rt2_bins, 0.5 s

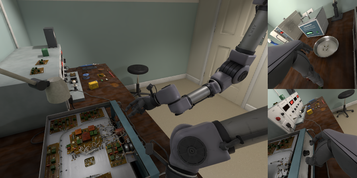R 520 -425 114, 83 1 -55, -18 -94 -29, 28, tips 15 17 124, 23 76 126, 5 44 74, -11 40 66, -27 38 60. L 625 14 114, 3 -2 -100, -71 -71 -1, 96, tips 15 12 123, 26 -105 124, 5 -106 125, -16 -106 122, -40 -102 103. Base. Camera 732 114 561, -36 -80 -48, -91 41 -1

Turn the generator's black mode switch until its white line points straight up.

0 144 130 118 128 128 128 208 128 134 128 128 121 128 128 128 128 128 128 128 128 128 128 128 128 128 128 128 128 0 128 128 128 128 128 128 128 128 128 128 128 128 128 128 128 128 128 128
